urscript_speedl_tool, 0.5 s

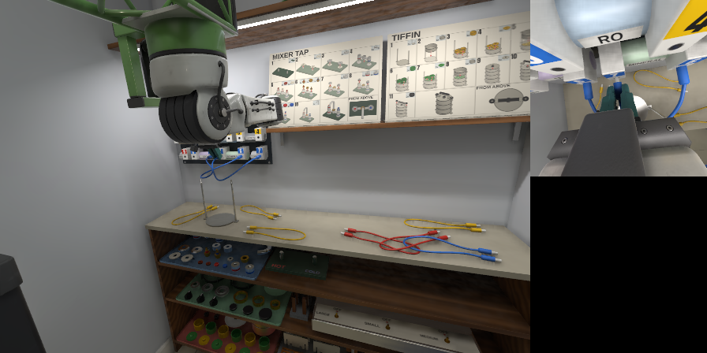R -241 186 1132, 20 83 53, 94 -1 -35, 13. Base. Camera 476, -2 26 97, 100 7 0

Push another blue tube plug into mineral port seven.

speedl(in_tool([0.029, 0.010, 0.018, 0.00, -0.04, 0.01]), a=5)
rq_move(255)
set_base([-0.001, 0.000, 0.001])
